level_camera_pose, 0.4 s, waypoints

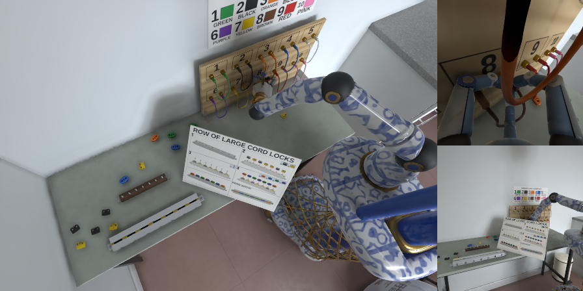R 263 876 751, 27 28 92, 88 31 -35, 11, tips 0 -11 130, 12 7 132, -13 7 132. Base. Camera 1016, 4 91 41, 100 -4 0
R566719438527528592588531465011t500500500i500500500m500500500 B500500500

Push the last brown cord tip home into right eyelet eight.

R566719438507524597592536484022t500493502i505503500m496503500
